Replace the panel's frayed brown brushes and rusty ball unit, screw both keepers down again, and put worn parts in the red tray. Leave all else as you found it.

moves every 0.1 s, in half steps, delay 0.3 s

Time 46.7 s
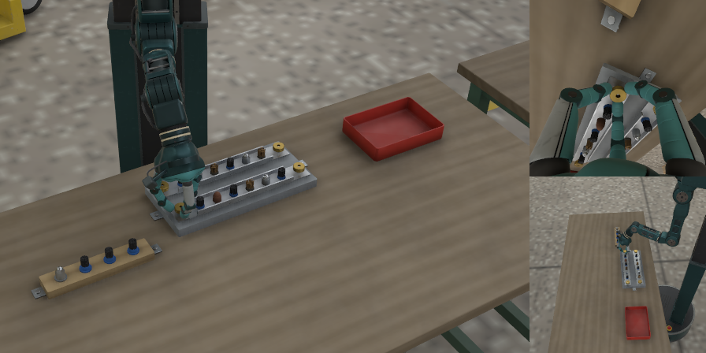C539 R468792593500600500456500590024t500482653i518510653m481511653e450741674

R498500499500384497500t500508497i491494496m510494495
R498500499500384497500t500509496i489493494m512493494
R498498499501392498500t500507497i491495496m510494496
R498498499500428500500t500502499i497498499m503498499
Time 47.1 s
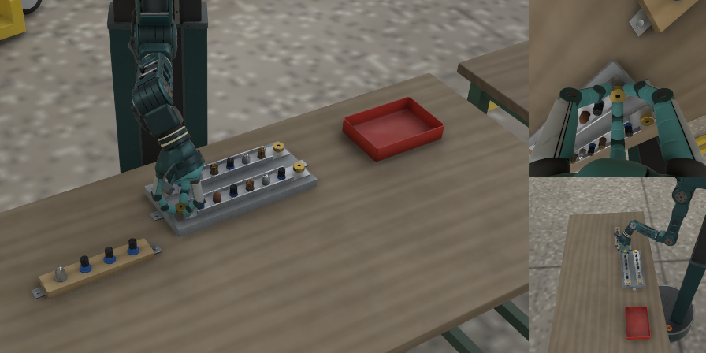C539 R468793593499600501424499565020t500482652i516509652m483510652e450740668

R498498499500478500500t500499500i501500500m499500500
R498500499502540501500t500498500i502501500m499501500
R498500499502588501500t500498500i502501500m499501500
R499500502500612500500t500498500i503502500m498501500
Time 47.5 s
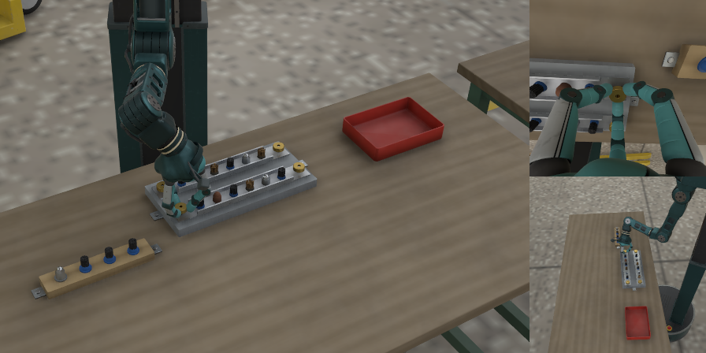C539 R468793593500600500401500489020t500482652i515509652m483510652e450739657

R500500503498614499500
R502500501500612500500t500498500i502501500
R503500500500606500500t500502501i499499501m502499500
R503500500497572500500t500504501i497498501m505497500
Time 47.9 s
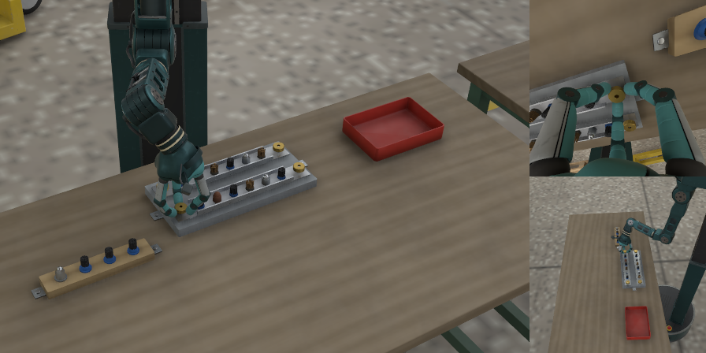C539 R468793593499600501408499538025t500479652i517510652m481511653e450740665

R500500500497530500500t500505500i496498500
R500500500t500505500i495497500m505497500
Rt500504498i495497498m504497498
Rt500508496i490494494m511494494
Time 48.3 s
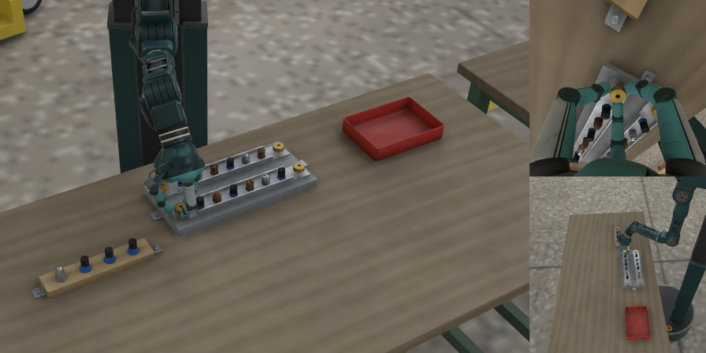C539 R468793593500600500454500589025t500480653i518510653m482510653e450741673

Rt500509495i488493493m513493492
R500500500500496500500m512493493
R499498502500460500500
R499498502501418498500
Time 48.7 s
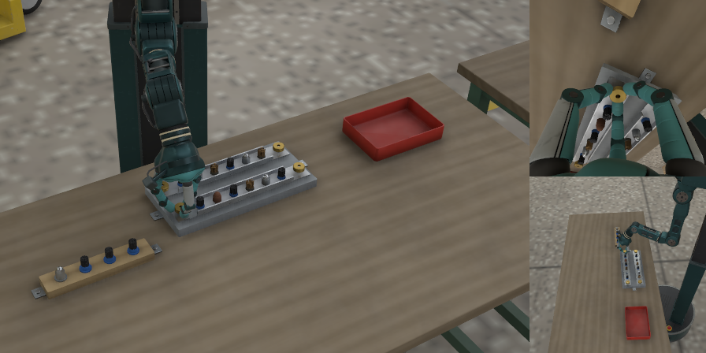C539 R468793593500600500456500590019t500483652i516509652m484509653e450741674

R500500500501394498500t500509496
R500500500500386500500t500511495i487493493m514492492
R499498502500384500500t500512494i486492492m515491491
R499498502501386498500t500511495i487493493m514492492
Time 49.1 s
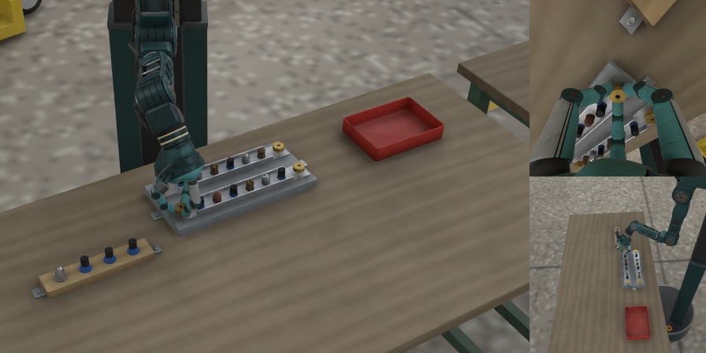C539 R468793593500600500426500567019t500483652i515509652m484509652e450741671

R498498499501420498500t500504498i494497497m506497497
Rt500499500i501500500m499500500
R497498500500530500500i501501500m499501500
R497498500502582501500t500498500i502501500m499501500
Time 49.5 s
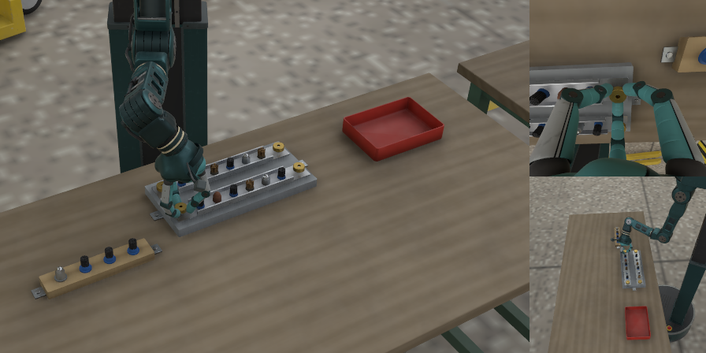C539 R468793593500600500400500494019t500483652i515509652m484509652e450739659

R499500502502608501500t500498500i502501500m499501500
R502500501500614500500t500497500i503502500m497502500
R502500501497614500500t500497499
R500500500497610500500t500501500i499500500m501499500
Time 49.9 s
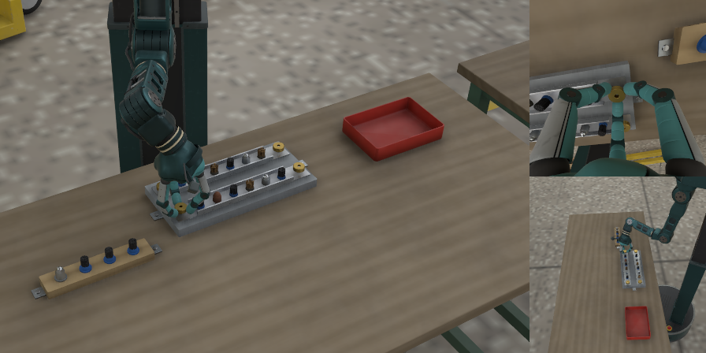C539 R468792593500600500401500514023t500480653i517510652m482510652e450740661

R501500498498578499500t500505500i496498500m504498500
Rt500504500
R502500501t500505500i496498500m501500500
Rt500501500i499499500m503499499
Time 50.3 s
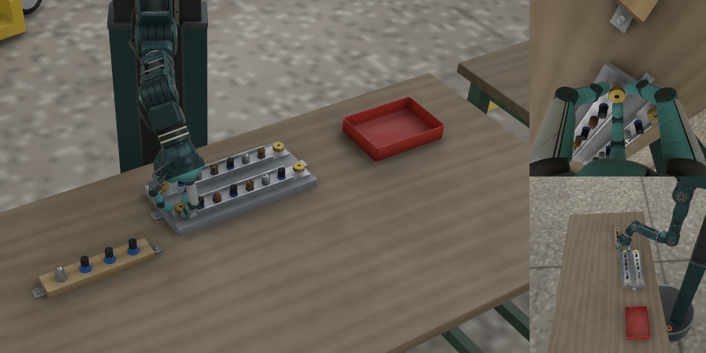C539 R468792593500600500449500586027t500478652i518511652m480511653e450741672

R500500500502470501500t500505497i494496496m508495496
R499502502502426501500t500508496i489494494m512493494
R500500500500398500500t500509496i489494494m512493494
R500500500498388499500t500509496i489494494m512493494
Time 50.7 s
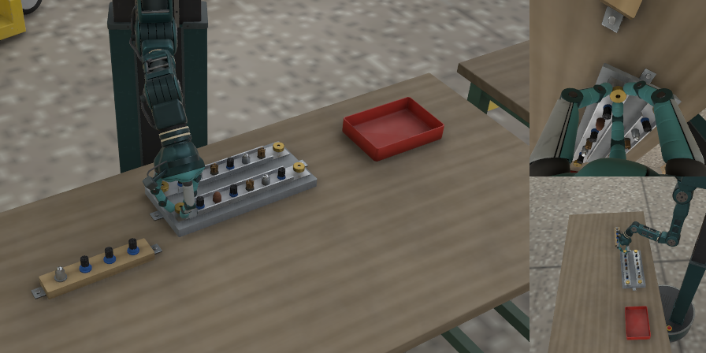C539 R468792593500600500454500589022t500482653i516509653m482510653e450741674

R500500500501384498500t500510495i488493493m513492493
R498500499501384498500t500511495i487492493m514492493
R498498499501414498500t500505498i493496497m507496497
R498498499500460500500t500499500i500500501m499500500
